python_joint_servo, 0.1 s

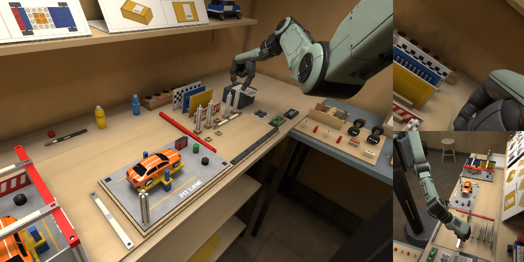R joints 97 34 63 30 -70 -50, 106 -691 948, 3 -4 -100, 64 -77 5, 14, tips 20 33 149, 20 80 150, 8 53 89, -13 48 79. Torso joints 763. Base. Camera 326 148 1292, -6 -82 -57, -100 2 8
arm.servo_j([1.694, 0.600, 1.105, 0.516, -1.227, -0.874])
arm.gripper.move(0.014)
arm.move_thumb(0.020, 0.033, 0.149)
arm.move_index(0.020, 0.080, 0.150)
arm.move_middle(0.008, 0.053, 0.089)
arm.move_ring(-0.013, 0.048, 0.079)
torso.move(0.763)
base.move(0.000, 0.000, 0.000)

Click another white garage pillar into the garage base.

arm.servo_j([1.699, 0.606, 1.045, 0.544, -1.188, -0.923])
arm.move_thumb(0.019, 0.033, 0.149)
arm.move_ring(-0.013, 0.049, 0.079)
